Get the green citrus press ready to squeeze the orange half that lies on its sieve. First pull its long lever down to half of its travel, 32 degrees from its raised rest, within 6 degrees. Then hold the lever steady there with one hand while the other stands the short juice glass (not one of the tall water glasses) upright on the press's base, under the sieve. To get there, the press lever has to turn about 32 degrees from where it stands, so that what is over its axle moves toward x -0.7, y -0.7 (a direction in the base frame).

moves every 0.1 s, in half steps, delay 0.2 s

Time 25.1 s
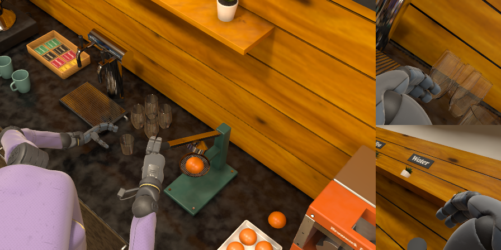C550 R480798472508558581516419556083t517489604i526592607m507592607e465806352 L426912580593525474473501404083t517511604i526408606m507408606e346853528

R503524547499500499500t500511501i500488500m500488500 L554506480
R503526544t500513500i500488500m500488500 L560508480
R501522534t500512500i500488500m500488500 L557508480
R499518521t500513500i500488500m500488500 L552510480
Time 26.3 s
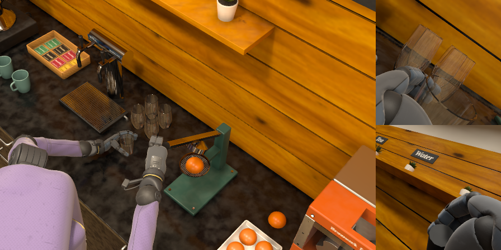C550 R481806485508558581516419557023t517521606i526559608m507559608e463808365 L447917573593526474473500404083t517511604i526408606m507408606e356862526

Rt503529489i500477490m500485495
Rt503530488i500476489m500485495
hold
hold
Rt502529488
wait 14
Lt500498501i500502500m500502500
Lt500482502i500513500m500513500
Lt500483501
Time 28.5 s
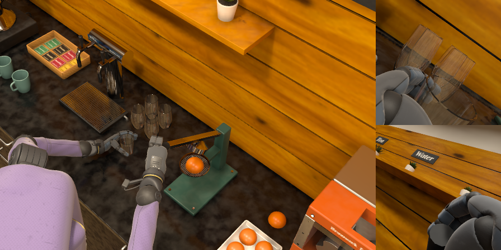C550 R481806486508558581515419557020t518522605i526558607m507558607e463808365 L447917573593526474473500404083t517511604i526408606m507408606e356862526

Lt500487500i500512500m500512500
Lt500491499i500512500m500512500
Lt500493500i500512500m500512500
Lt500497500i500511500m500511500
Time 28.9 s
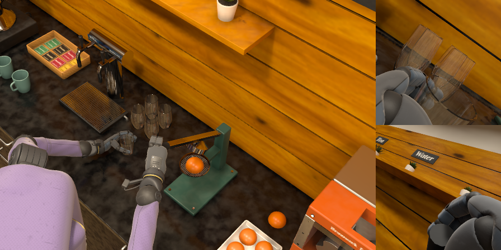C550 R481806486508558581515419557020t518522605i526558607m507558607e463808365 L447917573593526474473500404057t517494606i526421607m507421607e356862526

Lt500490500i500502500m500499500
Rt501529488 Lt501478497i500507499m500501500
Lt502467492i500515496m500505499
Li500519495m500509498
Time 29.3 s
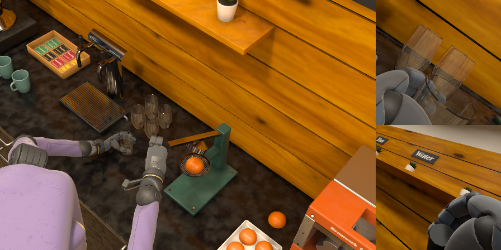C550 R481806486508558581515419557020t518522605i526558607m507558607e463808365 L447917573593526474473500404045t517489606i526429607m507429607e356862526

Lt503470491i500523493m500513497
Li500523494
hold
Lt502471492i500521495
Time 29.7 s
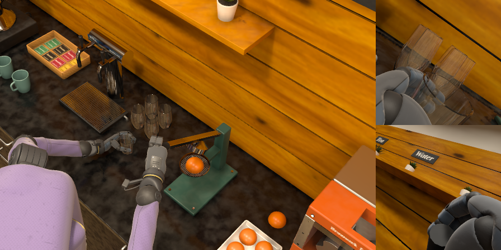C550 R481806486508558581515419557020t518522605i526558607m507558607e463808365 L447917573593526474473500404040t517485605i526429606m507429606e356862526

Lt502473493i500520496m500510499
L499480499
L499458499t502474493i500519496
L511442488i500519496
L532438472
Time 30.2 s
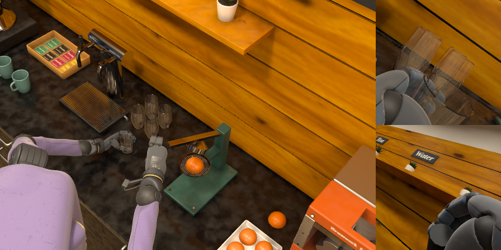C550 R481806486508558581515419557020t518522605i526558607m507558607e463808365 L448914573593526474473500404041t517485605i526429606m507429606e355862526

L554452457t502475494i500518496
L570474448
L579492442
L581500439
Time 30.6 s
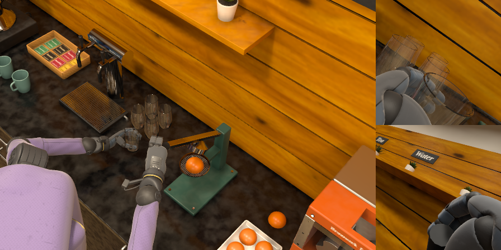C550 R481806486508558581515419557020t517522605i526558607m507558607e463808365 L457904566593526474473500404041t517485605i526429606m507429606e351862523

L581502439500502500500
L579504439
L576506442
L573508445
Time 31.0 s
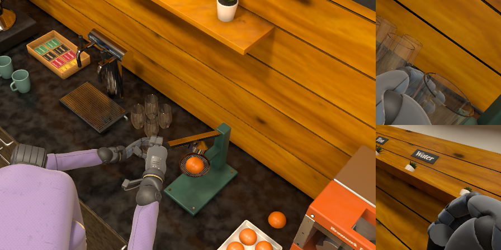C550 R481806486508558581515419557020t518522605i526558607m507558607e463808365 L475905554593526473472500404041t517485605i526429606m507429606e362875513

Rt500529489 L565506451
L554504457
L543504466
L530502473
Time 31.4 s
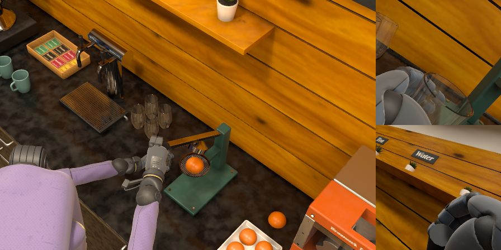C550 R481806486508558581515419557020t517522606i526558607m507558607e463808365 L491908543593526473472500404041t517485605i526429606m507429606e376883502

L518500484
hold
L497496497
hold
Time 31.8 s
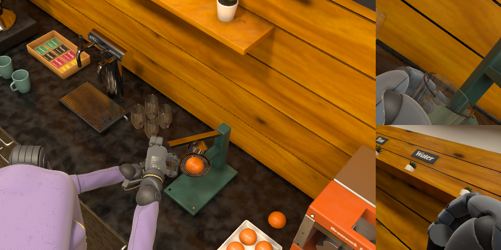C550 R481806486508558581515419557020t517522606i526558607m507558607e463808365 L497909538593526473472500404041t517485605i526429606m507429606e384885497

hold
L499496499
L501496496
L514496485
L529496475
